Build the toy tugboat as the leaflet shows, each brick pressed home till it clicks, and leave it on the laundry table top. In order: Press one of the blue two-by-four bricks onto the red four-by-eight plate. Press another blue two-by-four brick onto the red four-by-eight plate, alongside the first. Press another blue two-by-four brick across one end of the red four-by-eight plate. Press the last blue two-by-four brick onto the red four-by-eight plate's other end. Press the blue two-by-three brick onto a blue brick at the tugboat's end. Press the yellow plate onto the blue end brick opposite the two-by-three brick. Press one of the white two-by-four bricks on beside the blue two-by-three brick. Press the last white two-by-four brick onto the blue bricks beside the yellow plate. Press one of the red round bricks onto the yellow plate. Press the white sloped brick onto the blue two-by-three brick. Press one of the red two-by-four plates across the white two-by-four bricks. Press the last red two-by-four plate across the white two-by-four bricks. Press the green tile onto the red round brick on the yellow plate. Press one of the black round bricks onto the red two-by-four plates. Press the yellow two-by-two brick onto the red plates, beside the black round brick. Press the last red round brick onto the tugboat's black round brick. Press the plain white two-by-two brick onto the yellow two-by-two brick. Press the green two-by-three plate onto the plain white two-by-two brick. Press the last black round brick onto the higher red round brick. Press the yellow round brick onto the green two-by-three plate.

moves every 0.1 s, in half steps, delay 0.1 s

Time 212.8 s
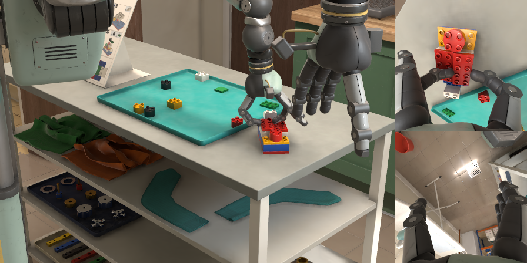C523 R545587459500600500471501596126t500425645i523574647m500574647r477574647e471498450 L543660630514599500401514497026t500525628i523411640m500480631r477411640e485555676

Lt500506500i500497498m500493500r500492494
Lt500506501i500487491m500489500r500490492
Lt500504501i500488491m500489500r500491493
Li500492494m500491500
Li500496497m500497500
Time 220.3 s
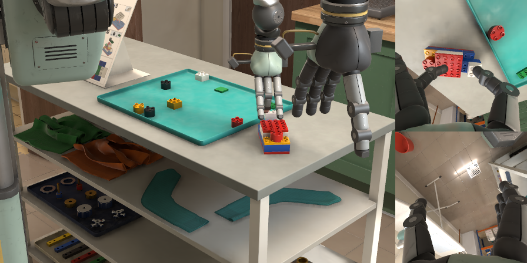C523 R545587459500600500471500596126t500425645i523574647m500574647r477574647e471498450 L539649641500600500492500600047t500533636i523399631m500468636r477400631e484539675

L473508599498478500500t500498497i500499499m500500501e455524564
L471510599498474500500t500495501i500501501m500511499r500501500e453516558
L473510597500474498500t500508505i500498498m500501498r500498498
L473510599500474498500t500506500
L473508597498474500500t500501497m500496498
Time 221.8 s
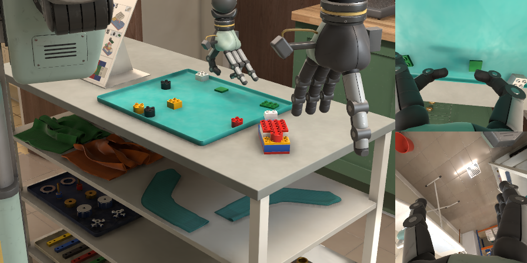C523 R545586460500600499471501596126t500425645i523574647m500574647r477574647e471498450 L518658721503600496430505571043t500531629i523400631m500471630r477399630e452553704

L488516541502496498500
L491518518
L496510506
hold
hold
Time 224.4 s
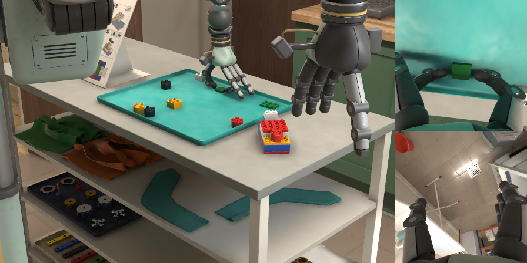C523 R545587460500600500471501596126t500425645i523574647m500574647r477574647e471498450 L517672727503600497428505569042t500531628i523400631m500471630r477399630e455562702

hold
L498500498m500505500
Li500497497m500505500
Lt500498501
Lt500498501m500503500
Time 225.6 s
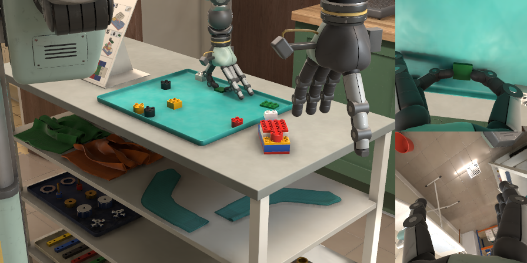C523 R545587460500600499471501596126t500425645i523574647m500574647r477574647e471498450 L517672726504600497428505569026t500525628i523404635m500481630r477403634e455562702

Li500504503r500504503
L498496500
L496488500
L498480500
L498472498t500496499r500501501
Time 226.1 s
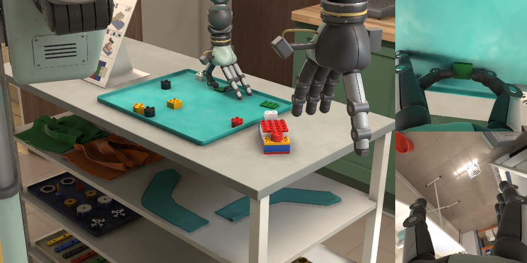C523 R545587460500600499471501596126t500425645i523574647m500574647r477574647e471498450 L517670727504600496428505569025t500524628i523408638m500481630r477408638e454560703

L501462486500498500500e496474502
L506448468
L513448443500494502500
L520460421500486502500
L526474405500480502500t500497499
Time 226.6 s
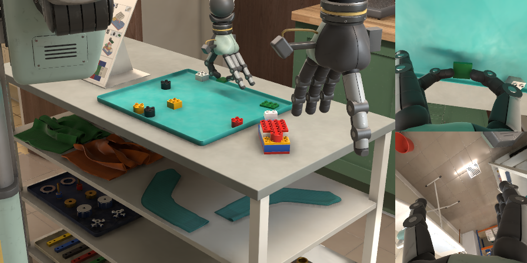C523 R545586460500600499471501596126t500425645i523574647m500574647r477574647e471498450 L520659717503600497425505566025t500524629i523408638m500481630r477409639e452553704

L525484401500478502500i500499499m500504499r500499499
Re502500502 L525488399500478500500r500498498e529494485
L525488399500478500500r500497498
L525486401500478502500i500501500
L525488401500478502500t500498500m500503499r500494496
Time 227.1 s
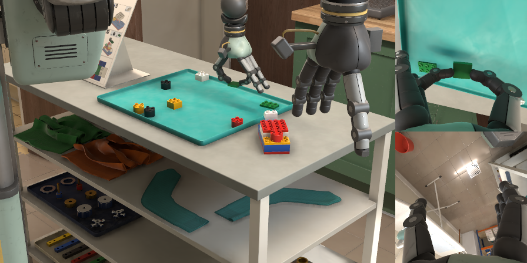C523 R545587460500600499471501596126t500425645i523574647m500574647r477574647e471498450 L527655690503600498413504549025t500524629i523408637m500481631r477410639e460553700

L525490403500476502500t500499500r500495496
L525490401500476502500i500499499m500502499r500496497
Re506500502 L525488401500478502500i500497498r500496497e554500457
L525488399500478500500i500496497r500495496e556492453
Re506498502 L525486401500476500500i500495497m500501499e557484445
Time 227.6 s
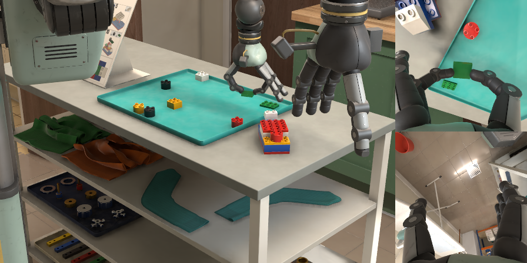C523 R545587460500600499471501596126t500425645i523574647m500574647r477574647e471498450 L535652663502600499405502530025t500524629i523408637m500481631r477404635e473553690

L523488401500476502500i500496497m500501500r500497497e557490441
L525488401500478502500i500497498e557486435
L527488403500478500500i500498498m500502500r500498498e555486427
L525490403500478500500e551496426
L523494403500478500500e546506422
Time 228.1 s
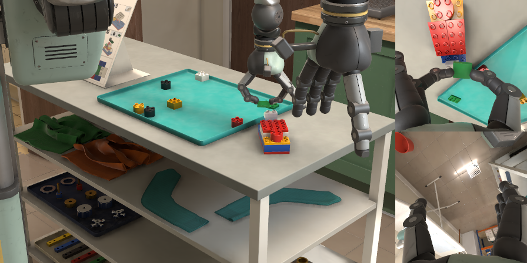C523 R545587459500600499471501596126t500425645i523574647m500574647r477574647e471498450 L543649636500600500400501508025t500524629i523402633m500481631r477404635e487550673

L520506415500482500500i500499499
L517522433500490500500r500496496
L510530457i500499499
L501532484500498500500
L498522500r500495496
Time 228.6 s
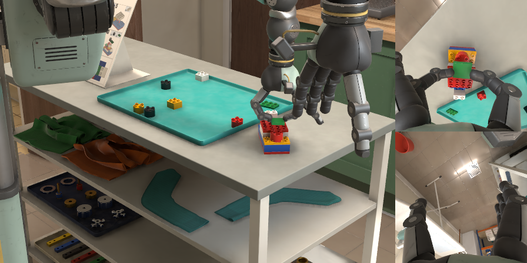C523 R545587459500600500471501596126t500425645i523574647m500574647r477574647e471498451 L548654617500600500400500497025t500524629i523401632m500481631r477404635e494555659

L496508502i500499500
hold
hold
Li500500499
hold
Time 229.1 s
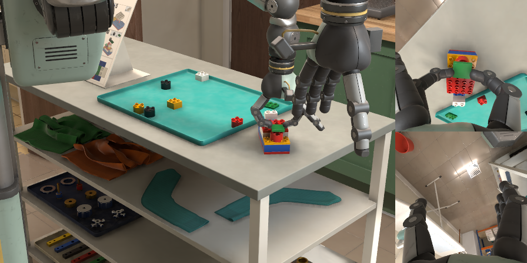C523 R545587459500600500471501596126t500425645i523574647m500574647r477574647e471498451 L548656617500600500400500497025t500524629i523400631m500481631r477399631e494556659

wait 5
L498498502
hold
hold
hold
L494500502500500494500
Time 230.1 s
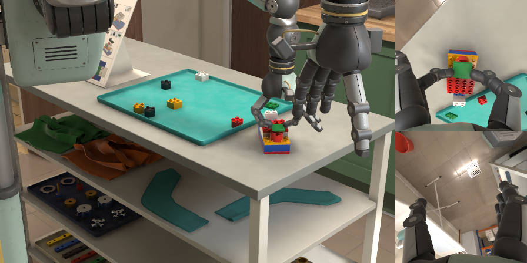C523 R545587459500600500471501596126t500425645i523574647m500574647r477574647e471498451 L548656618500600500400500497025t500524629i523403634m500481631r477399631e494556659

L494502504502500490500
L494506504
L496508502
L498508500
L498504500
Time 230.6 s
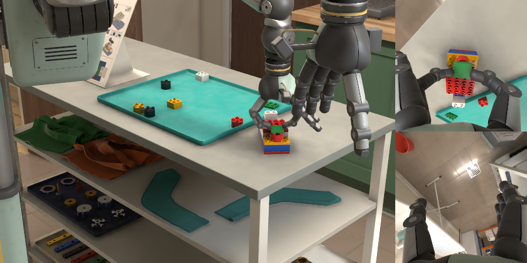C523 R545587460500600500471501596126t500425645i523574647m500574647r477574647e471498451 L547658618504600501400504497025t500524629i523403634m500481631r477399631e493557661

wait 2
Li500496497m500501499
Lt500499500i500499499m500501500
Lt500501500i500500501m500499500
Li500501500
Lt500502500
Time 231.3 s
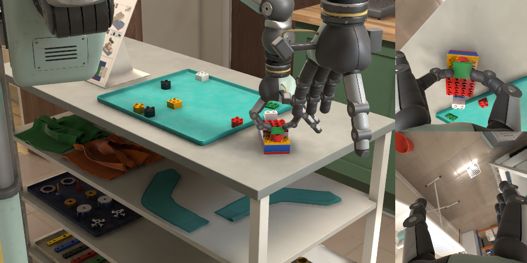C523 R545587459500600500471501596126t500425645i523574647m500574647r477574647e471498451 L547658618504600501400504497026t500524629i523405635m500481631r477399631e493557661

Lt500502500m500498500
Lt500504500i500498499m500496500
Lt500506500i500497498m500491500
Lt500506500i500496497r500499499
Lt500503500i500496497
hold
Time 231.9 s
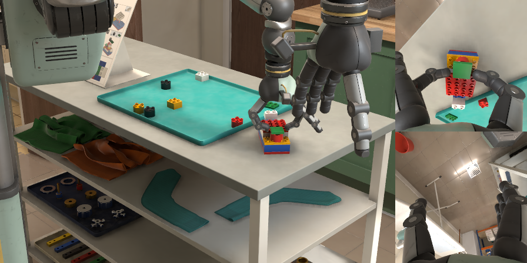C523 R545587459500600500471501596126t500425645i523574647m500574647r477574647e471498451 L547658618504600501400504497040t500530629i523401632m500472631r477399631e493557661

Li500498498r500498498
hold
Li500498498r500497497
hold
L496492500
L496484502
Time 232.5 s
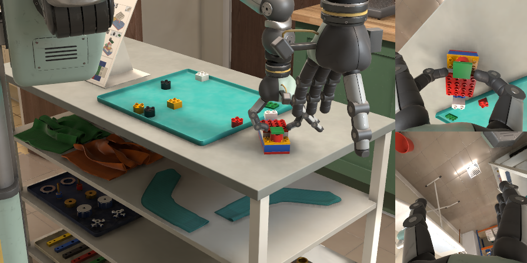C523 R545587459500600500471501596126t500425645i523574647m500574647r477574647e471498451 L547658618504600501400504497042t500531629i523399631m500471631r477400631e493556662

L498474502498500502500i500497497
L498466500498500504500
L498468500498500504500
L496476500500502504500
L496488502
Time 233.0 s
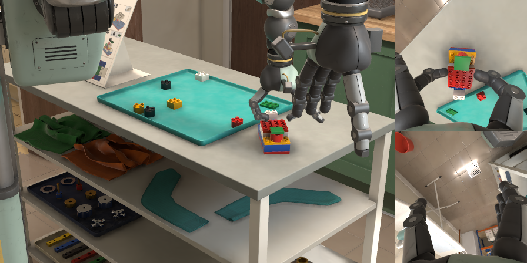C523 R545587459500600500471501596126t500425645i523574647m500574647r477574647e471498451 L547651618501600500400501497042t500531629i523399631m500471631r477400631e493553662

L498494500500500502500
hold
hold
Lt500501507i500496496m500507504r500495496
Lt500484504
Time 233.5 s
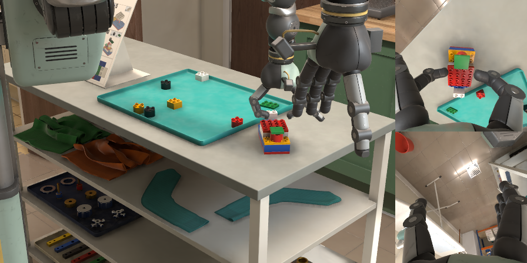C523 R545587459500600500471501596126t500425645i523574647m500574647r477574647e471498451 L547650618500600500400500497041t500531630i523399631m500472632r477399631e494553661

Lt500486506m500507504r500497497
Lt500483503i500496496m500508503
Lt500482500m500508503
Lt500484499m500508503
Lt500489499m500508502
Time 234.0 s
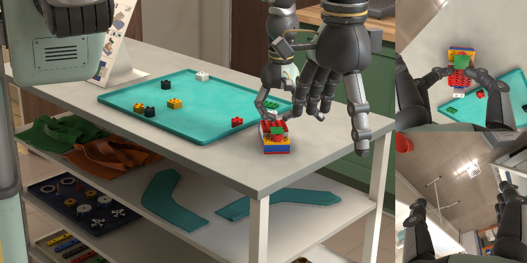C523 R545587459500600500471501596126t500425645i523574647m500574647r477574647e471498451 L547650618500600500400500497008t500509636i523399630m500483638r477396628e494553661

Lt500494501m500508502
Lt500498502m500508502
Lt500500503m500508502
Lt500502503m500506502
Lt500503504m500503503
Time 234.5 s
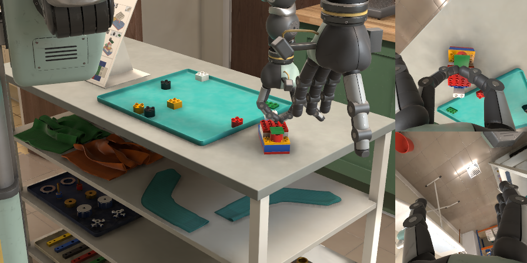C523 R545587459500600500471501596126t500425645i523574647m500574647r477574647e471498451 L547650618500600500400500497000t500506640i523399630m500491643r477396628e494553661

Lt500504504m500500503
L496502502t500505504m500499502
L498504502
L498506502
L498506500
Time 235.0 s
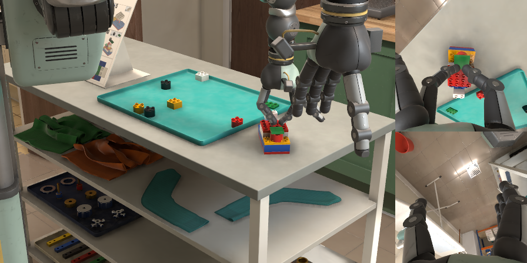C523 R545587459500600500471501596126t500425645i523574647m500574647r477574647e471498451 L547651618500600500400500497003t500511645i523399630m500491646r477396628e494553661

L496506500
L496504500
L496506502
L498510502
L498518500
